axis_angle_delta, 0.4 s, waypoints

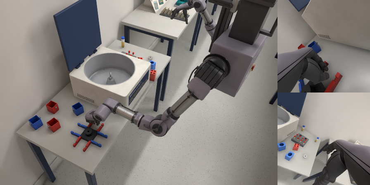R 505 -400 403, 0 0 -100, 100 0 0, 96, tips 15 -12 123, 26 105 124, 5 106 125, -16 106 122, -40 102 103. L 552 454 38, 0 1 -100, -99 16 0, 5, tips 15 -34 125, 21 -53 126, 5 -55 126, -11 -40 66, -27 -38 59. Base. Camera -139 1009 1183, 40 -58 -71, -80 -60 4

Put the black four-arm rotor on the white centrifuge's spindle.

right thumb: 0.0 0.0 0.0; ring: 0.0 0.0 0.0
left position: -0.2 0.8 2.8; gripper: 2.3; thumb: 0.0 0.8 -0.1; index: 0.1 -1.5 -0.1; middle: 0.0 -1.3 -0.1; ring: 0.0 0.0 0.0; little: 0.0 0.0 0.0
